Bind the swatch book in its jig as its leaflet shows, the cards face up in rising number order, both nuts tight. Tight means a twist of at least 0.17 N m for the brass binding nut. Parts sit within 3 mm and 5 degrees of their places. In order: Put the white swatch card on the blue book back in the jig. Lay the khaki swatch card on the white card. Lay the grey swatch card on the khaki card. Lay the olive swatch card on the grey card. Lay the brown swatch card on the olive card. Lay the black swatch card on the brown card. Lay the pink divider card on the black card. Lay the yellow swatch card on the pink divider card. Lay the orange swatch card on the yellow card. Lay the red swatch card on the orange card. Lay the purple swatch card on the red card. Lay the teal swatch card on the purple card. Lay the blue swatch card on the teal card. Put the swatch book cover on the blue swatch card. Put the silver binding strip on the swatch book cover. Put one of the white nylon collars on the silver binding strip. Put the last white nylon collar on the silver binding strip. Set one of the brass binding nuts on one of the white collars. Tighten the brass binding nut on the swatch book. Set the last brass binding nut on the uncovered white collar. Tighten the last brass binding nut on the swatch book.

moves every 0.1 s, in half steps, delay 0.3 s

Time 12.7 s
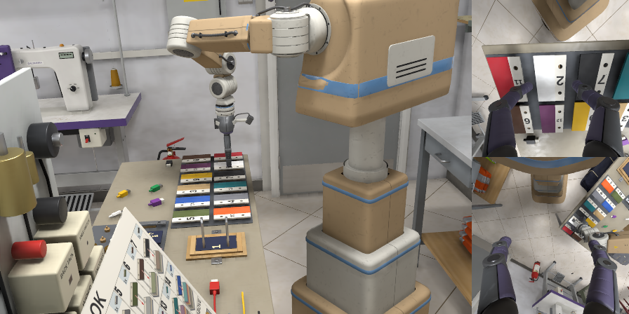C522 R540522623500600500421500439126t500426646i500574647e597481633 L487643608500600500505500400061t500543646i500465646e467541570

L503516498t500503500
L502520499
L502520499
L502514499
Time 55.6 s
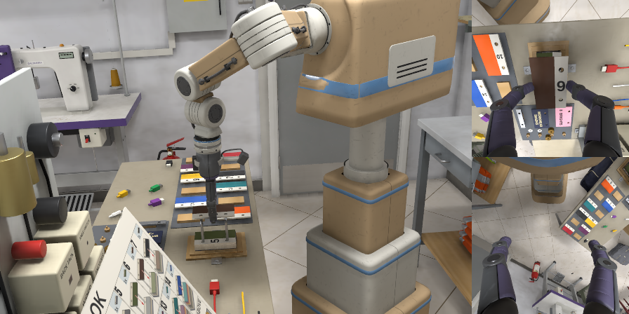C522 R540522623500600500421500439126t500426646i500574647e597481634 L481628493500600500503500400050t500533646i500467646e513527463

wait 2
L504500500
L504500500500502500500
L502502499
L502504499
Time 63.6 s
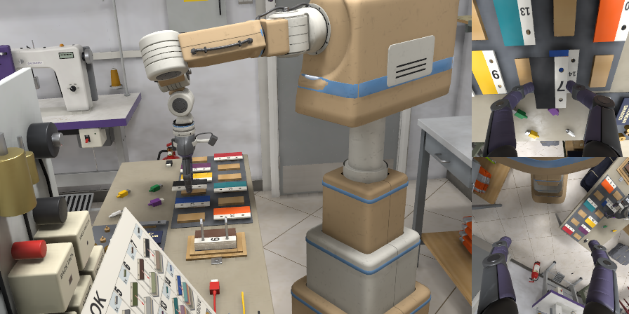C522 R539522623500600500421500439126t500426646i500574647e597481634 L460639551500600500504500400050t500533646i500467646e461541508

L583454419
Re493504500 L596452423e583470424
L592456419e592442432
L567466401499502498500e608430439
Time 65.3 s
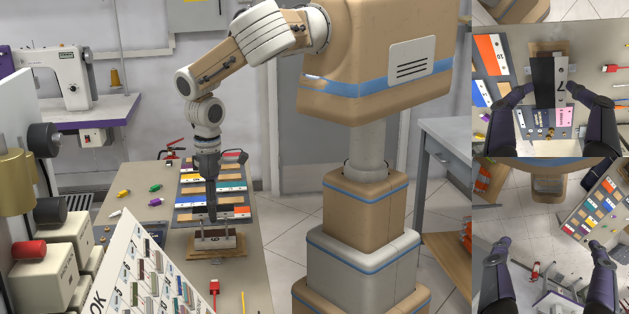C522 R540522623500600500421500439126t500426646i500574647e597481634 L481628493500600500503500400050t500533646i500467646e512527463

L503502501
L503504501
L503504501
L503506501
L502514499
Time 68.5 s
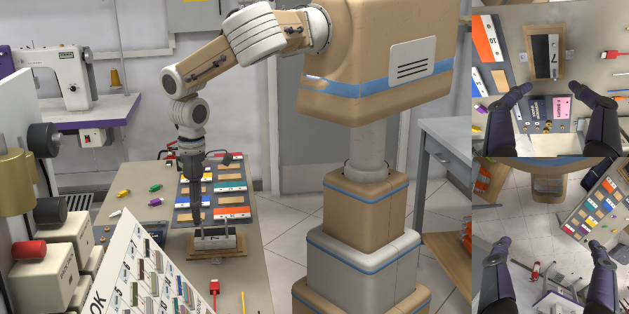C522 R540522623500600500421500439126t500426646i500574647e597481634 L469627490500600500503500400060t500539646i500462646e506527465

L425542479
L450542485
L472532491
L487518494
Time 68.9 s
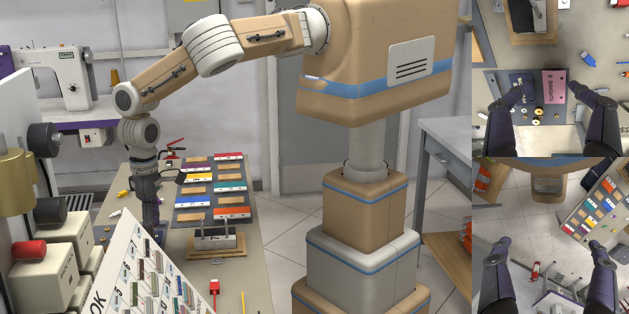C522 R539522623500600500421500439126t500426646i500574647e597481634 L445635484501600501504501400060t500539646i500462646e488533473

L500506496
hold
L504498500
L503498501
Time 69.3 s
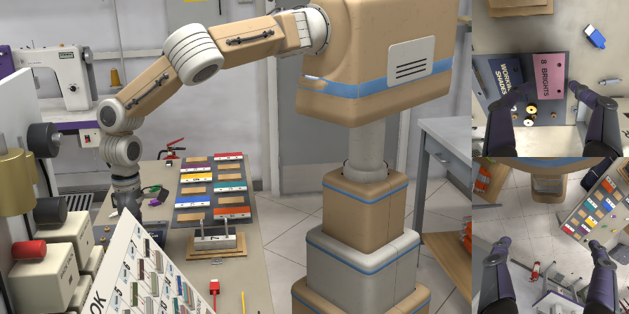C522 R539522623500600500421500439126t500426646i500574647e597481634 L437643481500600501504501400060t500539646i500462646e480537480

hold
hold
L505506501
L509516504
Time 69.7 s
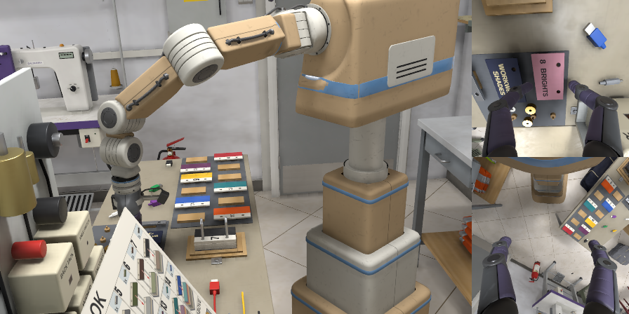C522 R540522623500600500421500439126t500426646i500574647e597481634 L437643481500600500504500400060t500539646i500462646e480537480

L509520504
L505518501
L503512501
L502506499
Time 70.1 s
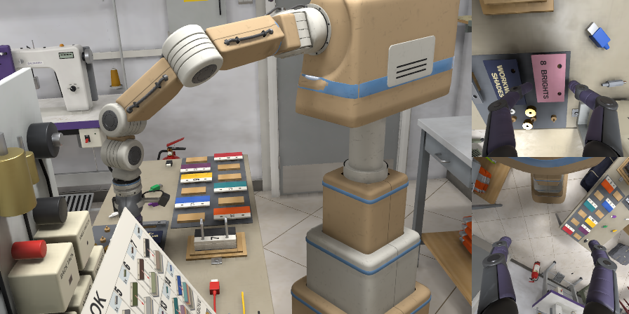C522 R540522623500600500421500439126t500426646i500574647e597481634 L438646482500600500504500400060t500539646i500462646e479537480

hold
Li500499501
hold
hold
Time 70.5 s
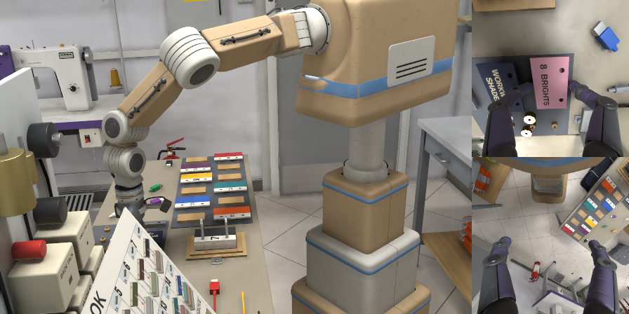C522 R540522623500600500421500439126t500426646i500574647e597481634 L438649482500600500504500400060t500539646i500462646e478538482

L503496501t500495500i500505500
L503494501
Li500505500
Lt500500501i500501500
Lt500494500i500509499
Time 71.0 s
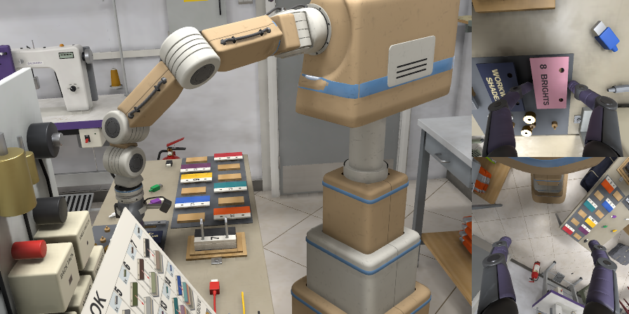C522 R540522623500600500421500439126t500426646i500574647e597481634 L438649482500600501504501400057t500536646i500463646e478539482

L504492500t500487497i500519496
L504476500t500482495i500525493
L504454500
L504426500t500483496i500526493e526484478
L511404503e536478470
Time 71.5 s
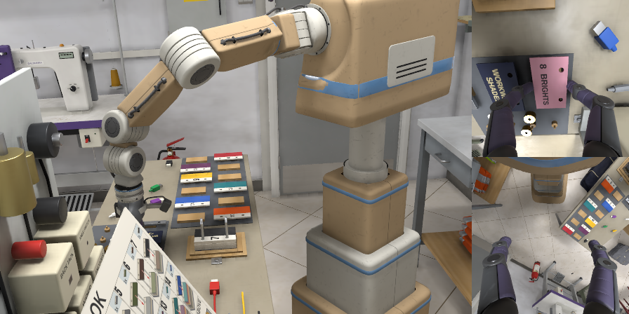C522 R540522623500600500421500439126t500426646i500574647e597481634 L438648482500600500504500400051t500534646i500466646e478538481

L541404511e551476464
L574422519
L600450525
L617478529501502497500
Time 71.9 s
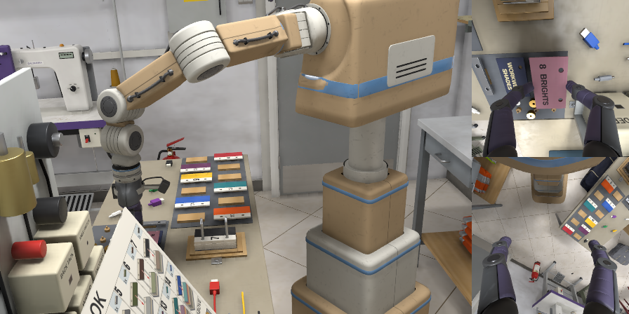C522 R539522623500600500421500439126t500426646i500574647e597480634 L438634482499600500504500400050t500533646i500466646e485534476

L619494533e569494471
L619500533e568498477
L599506528e554500482
L582512522e540504488
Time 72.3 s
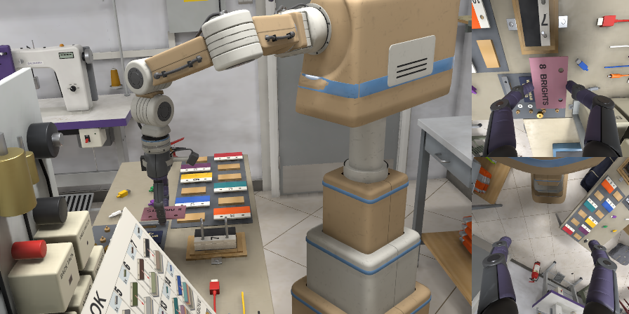C522 R540522623500600500421500439126t500426646i500574647e597481634 L457623487499600499504499400050t500533646i500466646e501529466

L550516515
L525516506
L508510502
hold
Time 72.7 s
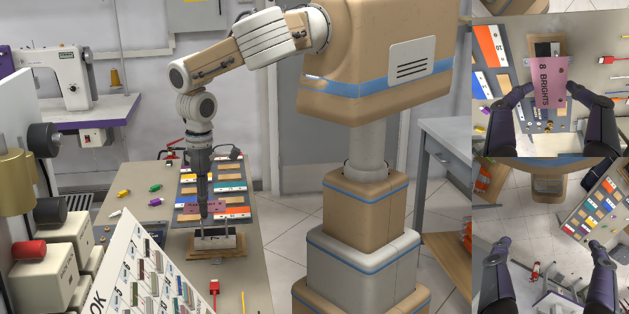C522 R540522623500600500421500439126t500426646i500574647e597481634 L478625493499600499503500400050t500533646i500466646e513529462

L504498500
hold
hold
L503498501
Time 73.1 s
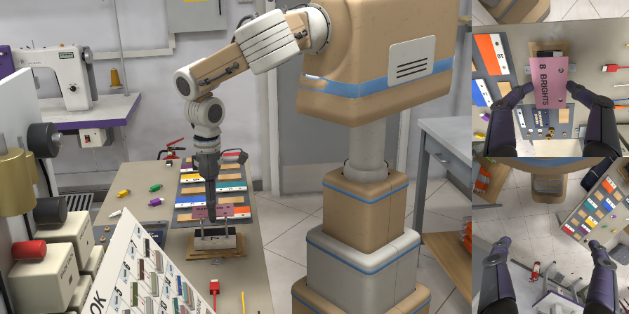C522 R539522623500600500421500439126t500426646i500574647e597481634 L481628494500600500503500400050t500533646i500466646e514530462

hold
L502500499
L502502499
L502502499
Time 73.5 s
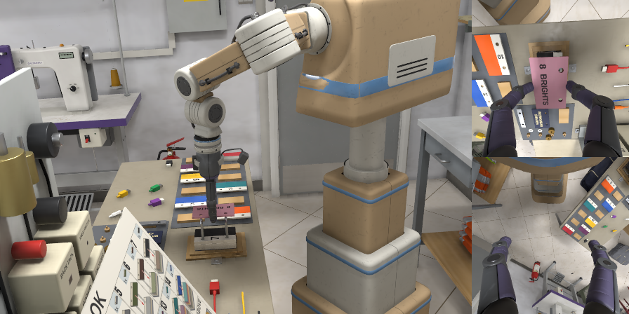C522 R540522623500600500421500439126t500426646i500574647e597481634 L481628494500600500503500400050t500533646i500466646e514530462

L502504499
L503504501
L503504501
L503512501
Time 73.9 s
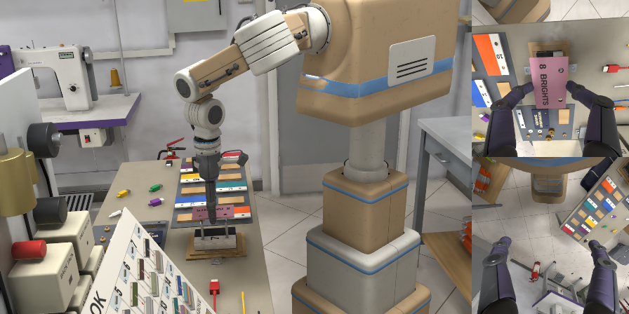C522 R540522623500600500421500439126t500426646i500574647e597481634 L481629493500600500503500400050t500533646i500466646e514531462

L503524501
L503538498
L503544498
L503540501
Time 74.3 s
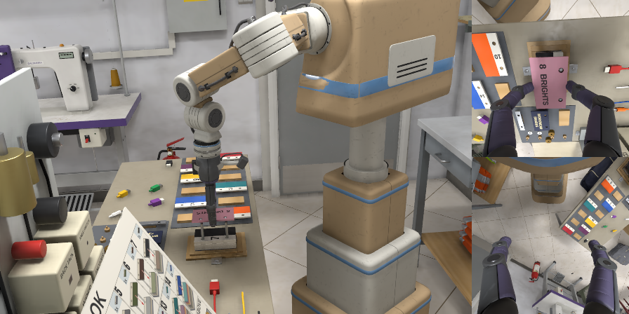C522 R540522623500600500421500439126t500426646i500574647e597481634 L481631494500600500503500400050t500533646i500466646e513532462

L503530501e495526503
L503514501
hold
hold
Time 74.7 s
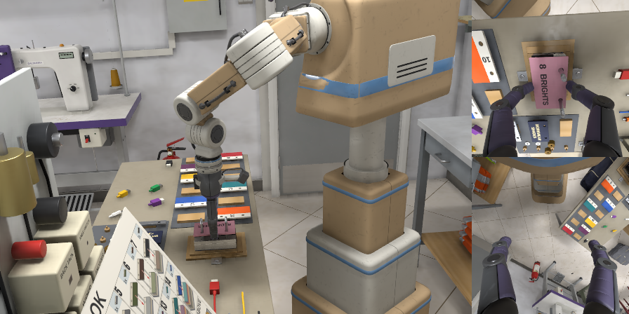C522 R540522623500600500421500439126t500426646i500574647e597481634 L481640493500600500503500400050t500533646i500466646e510537463

hold
Lt500487497i500520495
L503496501t500496499i500507499
Lt500501500i500499500
Lt500503500i500497500
L503496498t500504500i500496500
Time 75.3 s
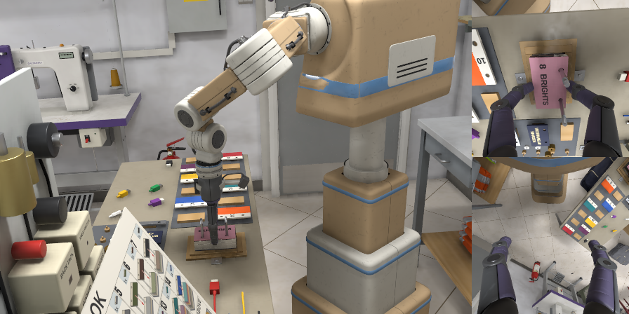C522 R540522623500600500421500439126t500426646i500574647e597481634 L481642494500600500503500400051t500533646i500466646e510539463

L502492499
L502474499
L504452502t500501500
L502424515t500501500
L497412534
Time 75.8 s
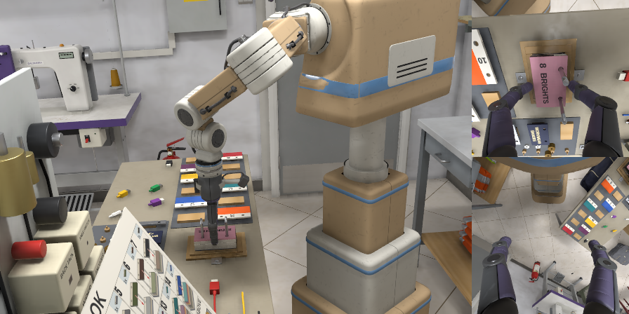C522 R540522623500600500421500439126t500426646i500574647e597481634 L481641494500600500503500400059t500538646i500462646e510538463

L489442572
L479480607500498500500
L475506624
L477510631
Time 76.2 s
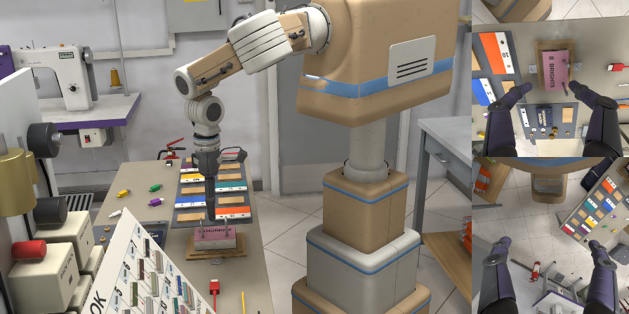C522 R540522623500600500421500439126t500426646i500574647e597481634 L480626499500600500504500400060t500539646i500462646e511530463

L480510628
L481510629
L481512627
L479512626
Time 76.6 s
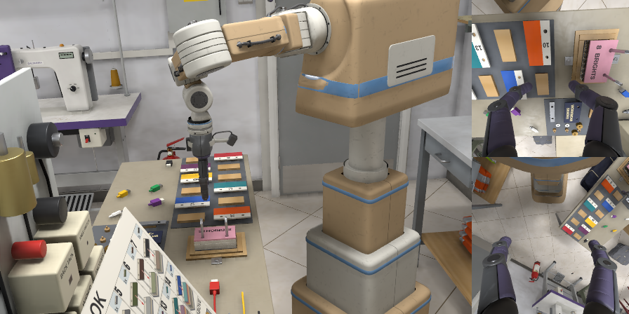C522 R539522623500600500421500439126t500426646i500574647e597481634 L474628525500600500504500400060t500539646i500462646e485534476

L478510624
L479510626e457512625
L480516625e469500629
L478522622e482500624
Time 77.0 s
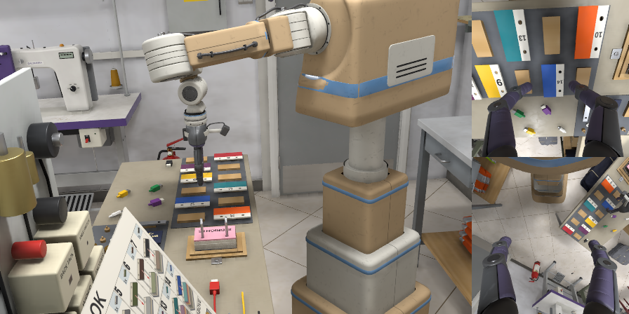C522 R540522623500600500421500439126t500426646i500574647e597481634 L469631552500600500504500400060t500539646i500462646e464541501

L483532598e496518600
L488540572e504526574
L496536544
L499526519
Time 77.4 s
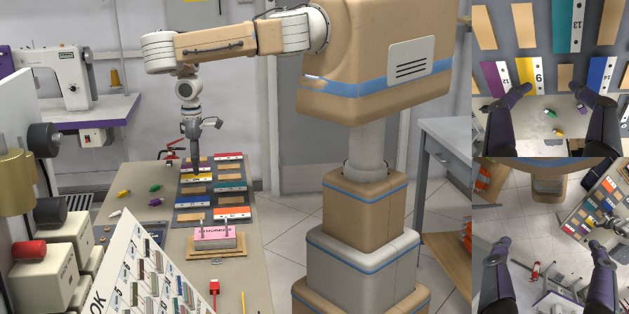C522 R540522623500600500421500439126t500426646i500574647e597480634 L464636579500600499504499400060t500539646i500462646e457543529

L500512504
L503504501
hold
hold
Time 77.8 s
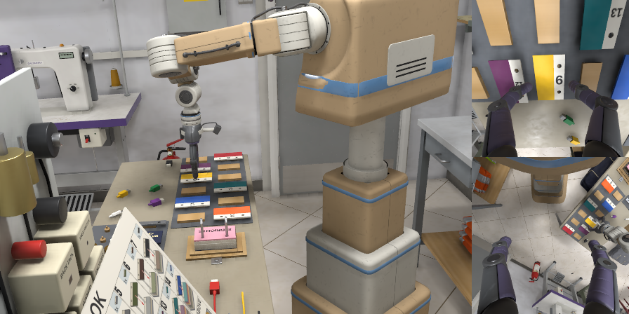C522 R540522623500600500421500439126t500426646i500574647e597480633 L462643587500600500504500400060t500539646i500462646e458548541

hold
hold
L503506498
L503516498
L502518499
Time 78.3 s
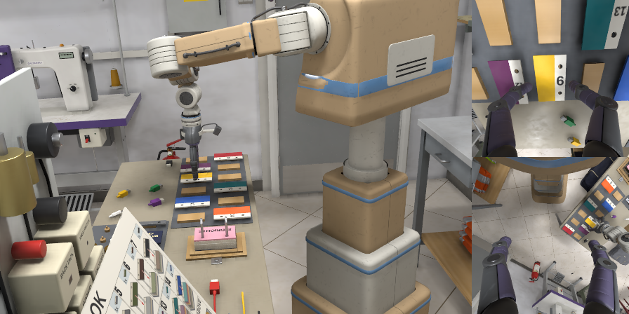C522 R540522623500600500421500439126t500426646i500574647e597480634 L462643588500600500504500400060t500539646i500462646e458548541

L502514499
L504508500
L504502500
hold
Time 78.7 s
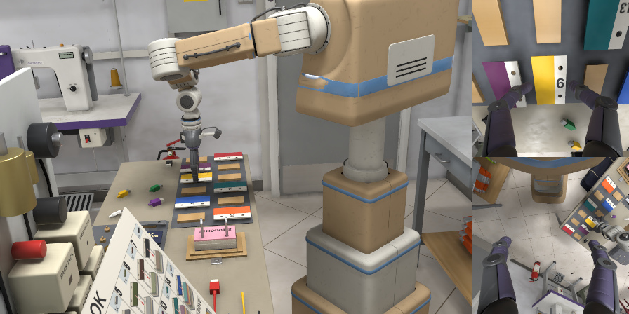C522 R540522623500600500421500439126t500426646i500574647e597480634 L462647587500600500504500400060t500539646i500462646e459550541

L502498499
hold
hold
L504498500t500495500i500505500
hold
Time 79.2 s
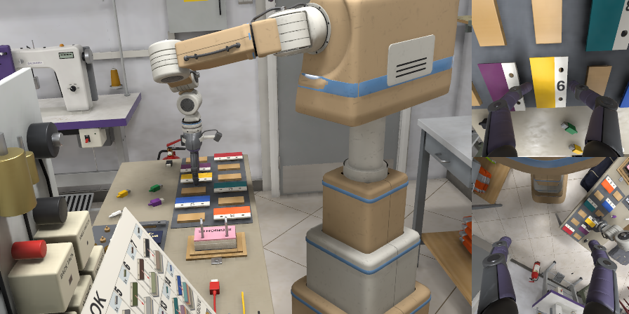C522 R540522623500600500421500439126t500426646i500574647e597480634 L462648587500600500504500400060t500539646i500462646e459551542

L503498501
Lt500500501i500501500
Lt500494499i500509498
L503492498t500487497i500519496
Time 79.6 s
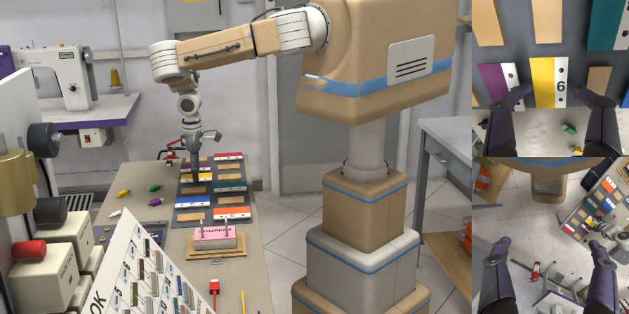C522 R540522623500600500421500439126t500426646i500574647e597480634 L462649587500600500504500400054t500535646i500465646e459551542

L504474495t500482496i500525494
L504452491
L509436467t500482496i500525494
L516432440
L522446411t500483496i500526493
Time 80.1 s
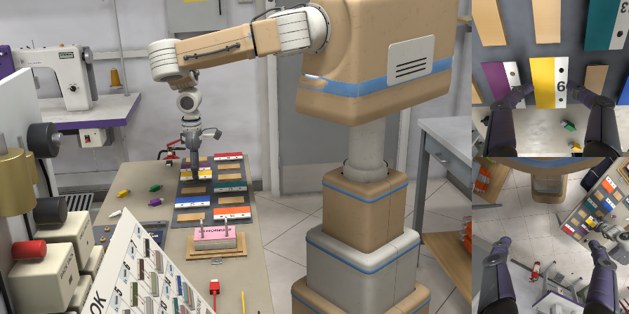C522 R539522623500600500421500439126t500426646i500574647e597480634 L462645587500600500504500400050t500534646i500467646e458550541

L525464388
L525474381
L525476381
L527476380
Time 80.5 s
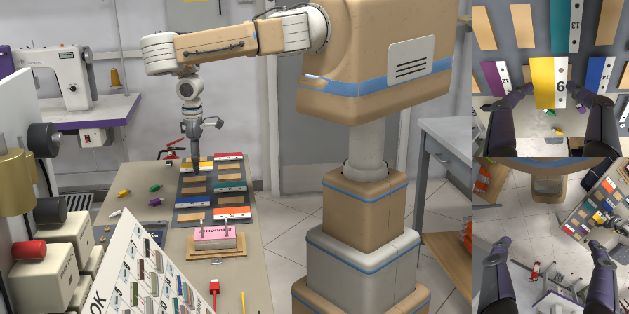C522 R540522623500600500421500439126t500426646i500574647e597480634 L465634572499600501504501400050t500533646i500466646e457544527

L528478382
L527478380
L528478382499500498500
L528480382e603460398
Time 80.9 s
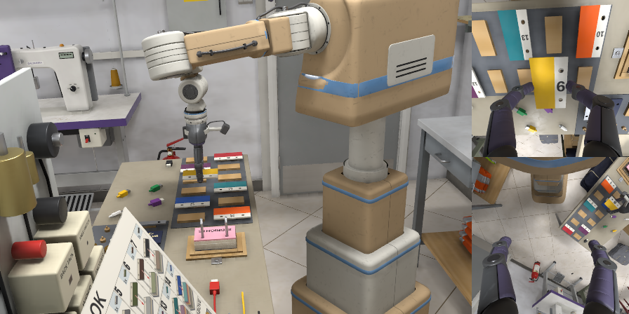C522 R540522623500600500421500439126t500426646i500574647e597480634 L470629547499600501504501400050t500533646i500466646e464540501

L526482383e608446419
L524486379e618448429
L524492386e611464449
L522502404e593480464
